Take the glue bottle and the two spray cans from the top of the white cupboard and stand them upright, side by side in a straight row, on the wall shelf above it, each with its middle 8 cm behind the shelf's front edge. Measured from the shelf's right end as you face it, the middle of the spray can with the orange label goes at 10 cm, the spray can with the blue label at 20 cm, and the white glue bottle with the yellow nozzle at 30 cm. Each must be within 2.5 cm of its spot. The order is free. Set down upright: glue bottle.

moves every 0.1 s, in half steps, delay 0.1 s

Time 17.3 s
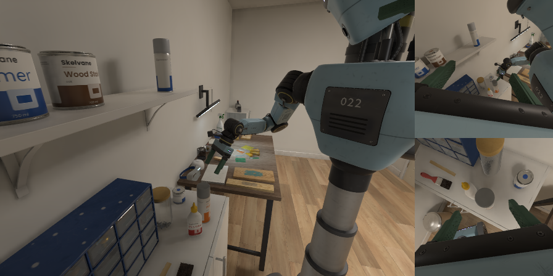C519 R504610443452585478459500591096e592565494 L561472337444523580579543543110e598526258

R503564499
R499544497
R498522499
hold
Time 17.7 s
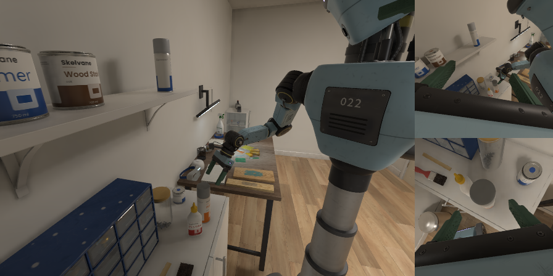C519 R504623443452585478459500591096e596569490 L561472336444523580579543543110e598526258

hold
hold
R496510498
R488524496
R480542491
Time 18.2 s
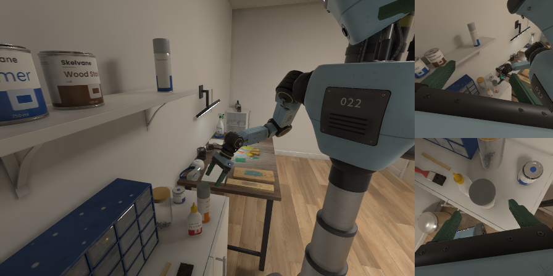C519 R504624442452585478459500591096e596569489 L561472337444523580579543544110e598526258

R474554489
R469562486
R466564482
R470554484
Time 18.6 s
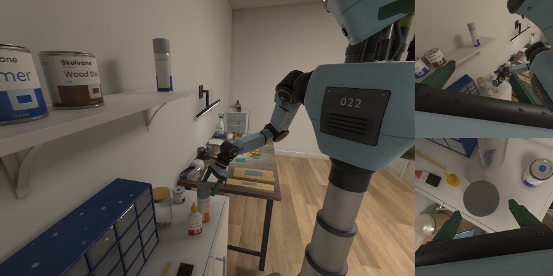C519 R498636440452585478459500591096e591575485 L561472337444523580579543544110e598526258

R477540488499500502494
R484528492
R489520494
R493512496
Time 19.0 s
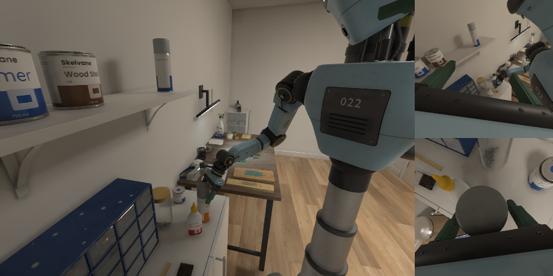C519 R493645438451584478459500591090e586580480 L561472337444523580579543544110e598526258

hold
hold
R501500503500500500460
R501500503500500500460
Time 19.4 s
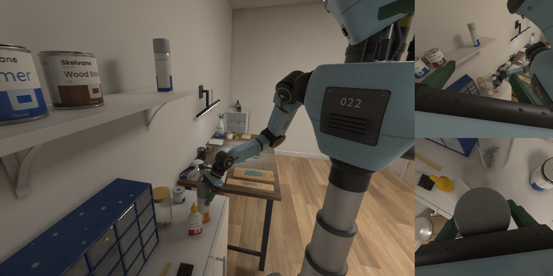C519 R492646437451584478459500591089e585581479 L561472337444523580579543544110e598526258

R500500500501500498460
R501500498501500498460
R500500500500500500490
R502500501500500500490
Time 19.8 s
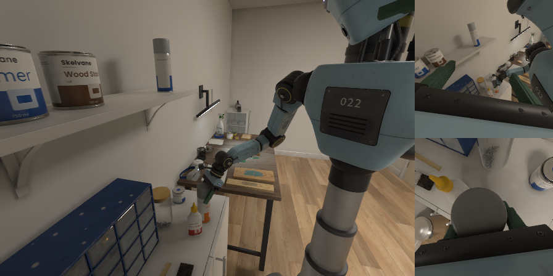C519 R492646438451585478459500591065e585581479 L561472337444523580579543544110e598526258

R500500500500500500490
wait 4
R500488500
R500472500
R498450499
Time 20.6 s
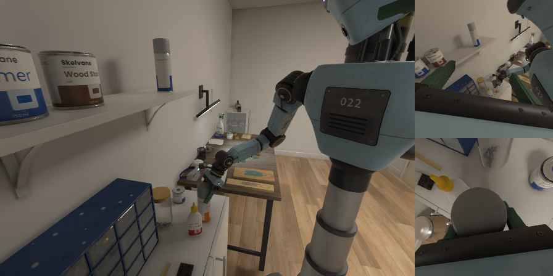C519 R493644438452585478459500591065e585580479 L561472337444523580579543543110e598526258

R500430500
R498408499
R496396498
R497390496499502502500e483476527
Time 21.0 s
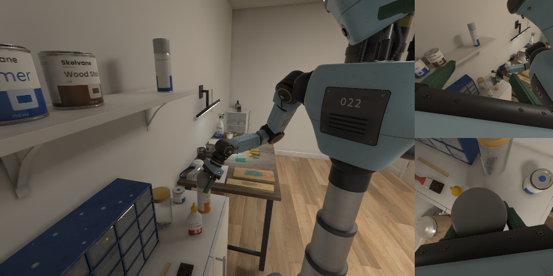C519 R492628437452585478459500591065e585577483 L561472337444523580579543543110e598526258

R497388496499504502500e477476526
R497388496
R496388495
R497388494
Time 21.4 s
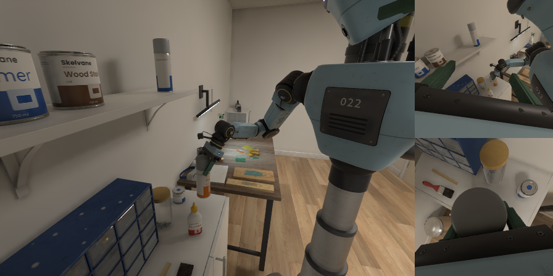C519 R492605436452585478460501592065e580572489 L561472337444523580579543543110e598526258

R497386494
R496388495
R497386494499498502500
R498388495499496502500
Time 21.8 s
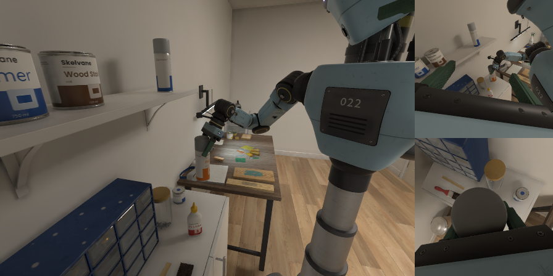C519 R492581435452585478460501592065e570567493 L561472337444523580579543544110e598526258

R498388495501496503500
R497386496501494503500
R497386496499494502500e432424521
R499386497500494500500e440406527
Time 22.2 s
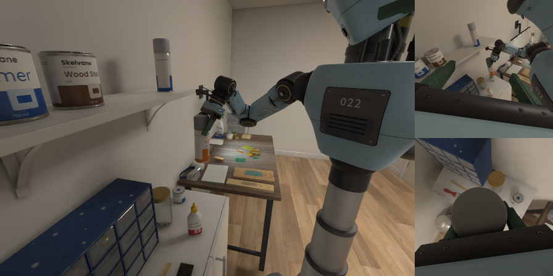C519 R491558434452585477456500590065e555558495 L561472337444523580579543544110e598526258

R501386498500494500500e446406521
R500386500499494502500e453414511
R499386502499494502500
R499388506
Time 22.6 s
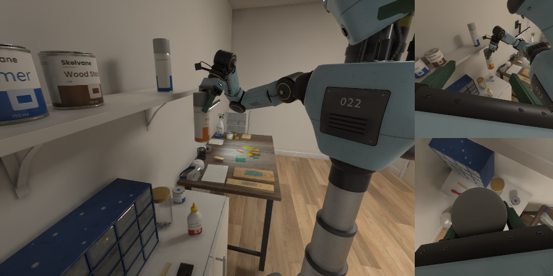C519 R492534434454585474452501588065e543538499 L561472337444523580579543544110e598526258

R500388509
R501388512
R500390518501502503500
R498394526501506503500
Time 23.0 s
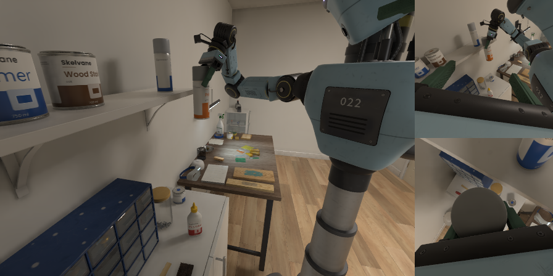C519 R491510436454585474452501588065e537519500 L561472337444522580579543544110e598526258

R496396534499512502500
R492402545500514500500
R484410560500516500500
R474426575499518502500
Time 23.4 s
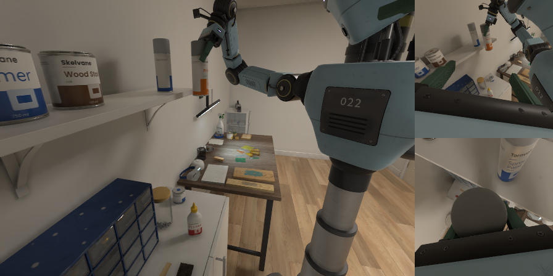C519 R490489444452585478459500591065e538502499 L561472337444522580579543544110e598526258

R466444586499518502500
R454466591500518500500
R443486590500518500500
R428504580500516500500
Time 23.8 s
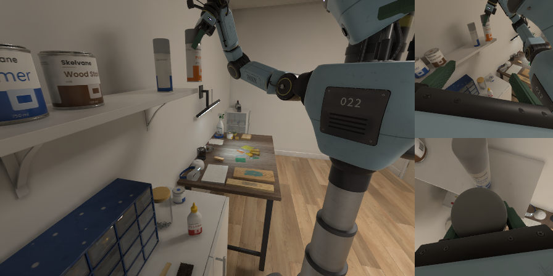C519 R481478462449585484471501596065e540495498 L561472337444522580579543544110e598526258

R418516565500514500500
R423522543502510501500
R433522523502506501500
R451516510
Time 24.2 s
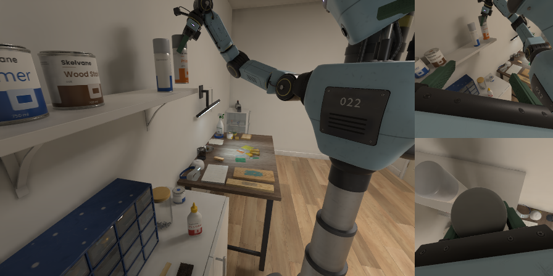C519 R465481475448585489480501598065e539493497 L561472337444523580579543544110e598526258

R469512504
R484506501
hold
hold
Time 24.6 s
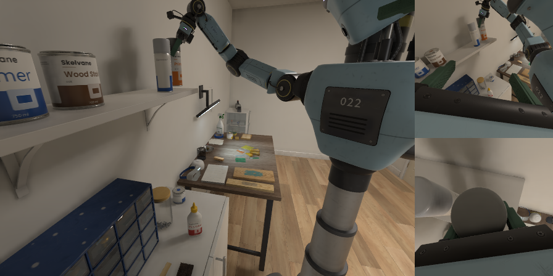C519 R459484476448585489481500598065e538491496 L561472337444523580579543544110e598526258

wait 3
R501502498
R501508498
R501510498
R501508498
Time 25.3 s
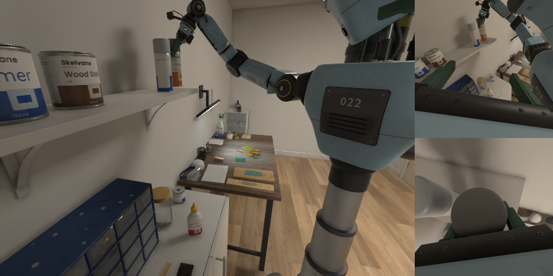C519 R459485476448585489480500598065e538492496 L561472337444523580579543543110e598526258

R501508498
R501508498
R500508500
R500510500
